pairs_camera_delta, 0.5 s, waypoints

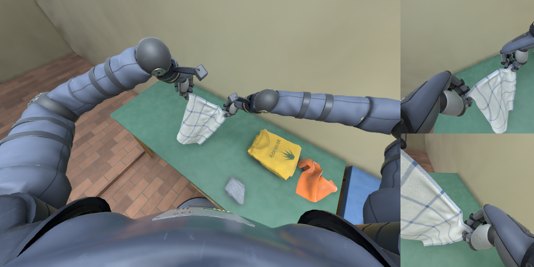R 116 -86 615, -32 53 79, -12 -85 52, 0, tips 15 44 122, 22 55 125, 4 54 124, -12 51 122, -28 52 109. L -50 -141 504, 0 53 85, -33 80 -50, 0, tips 15 -46 122, 21 -57 125, 4 -55 124, -13 -53 122, -28 -55 109. Base. Head 3 58. Camera 1529, 0 -53 -85

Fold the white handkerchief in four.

R: position x=+10 y=-12 z=-46 rotation rx=+2.3 ry=+6.3 rz=-13.0 thumb thumb_x=+2 thumb_y=+6 thumb_z=-2 index index_x=-1 index_y=-7 index_z=-3 middle middle_x=+0 middle_y=-2 middle_z=-1 ring ring_x=+0 ring_y=+0 ring_z=+0 little little_x=+0 little_y=+0 little_z=+0 | L: position x=-23 y=+17 z=+29 rotation rx=+0.0 ry=+1.9 rz=+3.0 thumb thumb_x=+1 thumb_y=-6 thumb_z=-2 index index_x=+0 index_y=+6 index_z=-2 middle middle_x=+0 middle_y=+0 middle_z=+0 ring ring_x=+0 ring_y=+0 ring_z=+0 little little_x=+0 little_y=+0 little_z=+0 | base forward=+0 left=+0 turn_left=+0.0 | head pan=-0.2 tilt=+0.0
